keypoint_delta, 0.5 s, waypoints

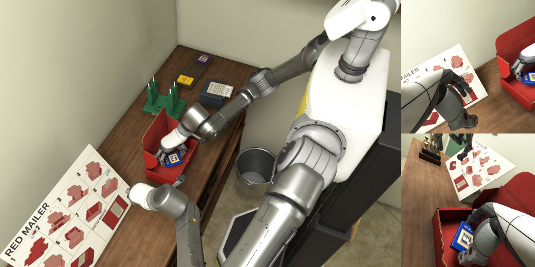R -87 1120 749, 0 100 1, -93 0 -38, 64, tips 12 10 134, 26 90 135, 7 91 135, -11 47 60. L -158 1021 518, 0 98 20, 90 9 -42, 51, tips 13 -17 134, 25 -85 136, 7 -84 135, -11 -43 72. Base. Camera 2014, 2 79 62, 100 -2 0

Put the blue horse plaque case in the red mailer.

R497550501487501495515501506t501522498i499489500m500490499r500500500 L500500500496500502504501498t500500500i500501499m500501500r500500500 B500500500
